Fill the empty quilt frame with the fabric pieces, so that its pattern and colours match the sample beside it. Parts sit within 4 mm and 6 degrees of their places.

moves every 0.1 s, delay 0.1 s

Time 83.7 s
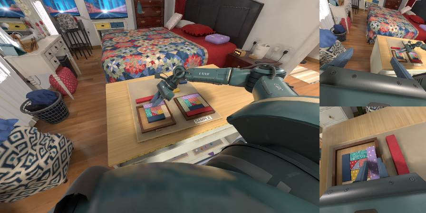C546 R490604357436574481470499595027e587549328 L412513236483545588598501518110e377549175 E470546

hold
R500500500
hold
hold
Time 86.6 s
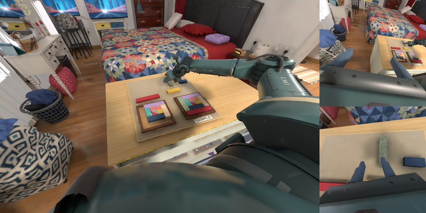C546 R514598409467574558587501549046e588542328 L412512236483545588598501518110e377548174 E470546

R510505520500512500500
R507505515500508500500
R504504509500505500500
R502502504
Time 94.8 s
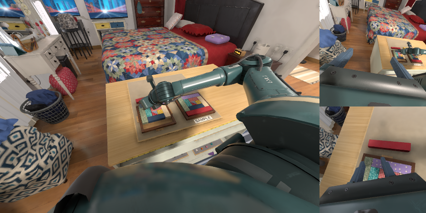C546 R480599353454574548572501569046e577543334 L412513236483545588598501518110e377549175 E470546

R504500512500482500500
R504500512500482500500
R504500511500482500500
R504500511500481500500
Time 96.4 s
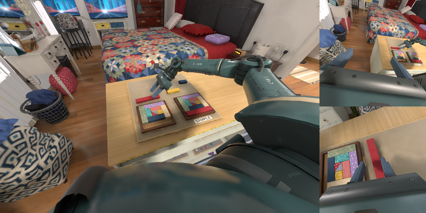C546 R488600375436574482472500596046e577544334 L412513236483545588598501518110e377549175 E470546

R503503506500495500500
R501501503
R500500501500499500500
hold
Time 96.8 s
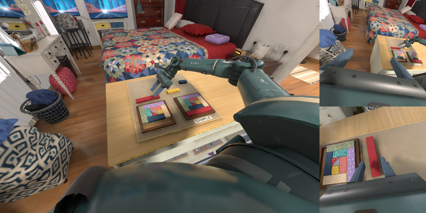C546 R489601377437574477466500594046e573546335 L412513236483545588598501518110e377549175 E470546

hold
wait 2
R494502498
R488504495
R484505494
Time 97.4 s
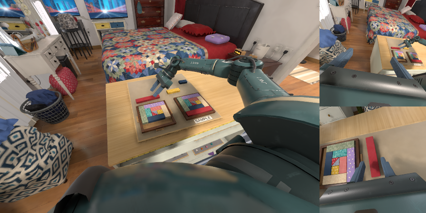C546 R488601377437574477465500594046e572546335 L412513236483545588598501518110e377549175 E470546

R483506494
R485507494
R488507495
R493507497
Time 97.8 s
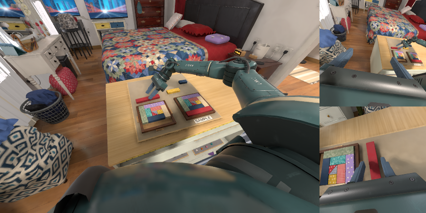C546 R481604374437574477465500594046e569547336 L412513236483545588598501518110e377549175 E470546

R498506500
R500504501
hold
hold
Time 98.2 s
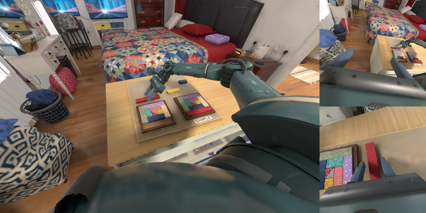C546 R479606374437574477465500594046e567549337 L412513236483545588598501518110e377549175 E470546

R500500500500501500460
R500500500500501500460
R500500500500500500460
R500500500500500500466
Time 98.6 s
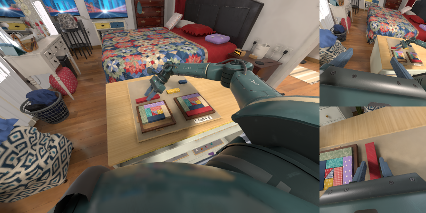C546 R479607374437574478466500594034e568549337 L412513236483545588598501518110e377549175 E470546

hold
hold
hold
hold
R501489499e502491501
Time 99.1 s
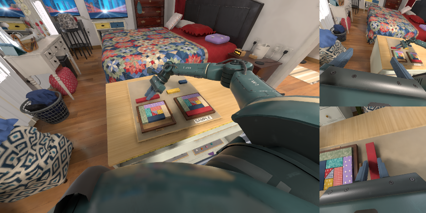C546 R479607374437574478466500594027e568549337 L412513236483545588598501518110e377549175 E470546

R502479496
R506477483
R511482468
R515488458500501500500
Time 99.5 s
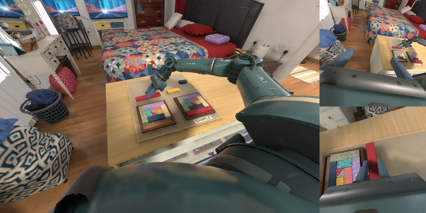C546 R481599368437574478466500594027e572544336 L412513236483545588598501518110e377548174 E470546

R517495453
R517498451499501501500
R517499450499501501500
R517501451500501500500
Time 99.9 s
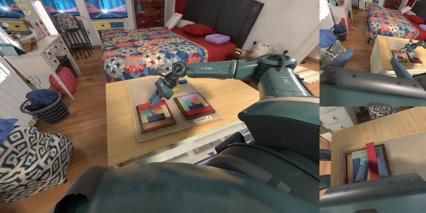C546 R489596348436574479469499595027e588541328 L412513236483545588598501518110e377548175 E470546

R515502455
R511504465499500500500
R508505476
R505504486
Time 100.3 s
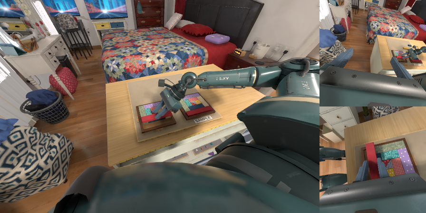C546 R495598330436574480470499595027e599541320 L412513236483545588598501518110e377548175 E470546

R503502493500500500500
R501501497
R500501499
hold
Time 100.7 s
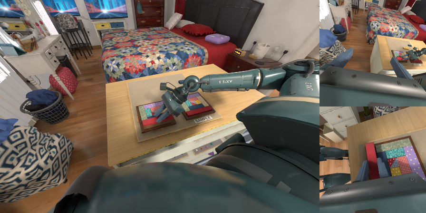C546 R496599327436574480470500595027e601541318 L412513236483545588598501518110e377548175 E470546

hold
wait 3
R502503500
R503505500
R502506500500501500500
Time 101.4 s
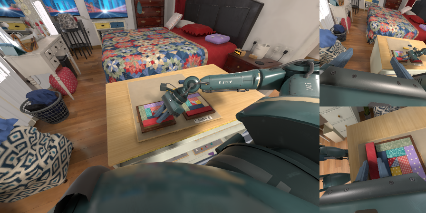C546 R496600327436574480470500595027e601541318 L412513236483545588598501518110e377548175 E470546

R500506500
R499505502500500499500e497497504
R499503503
R499502502501500498500
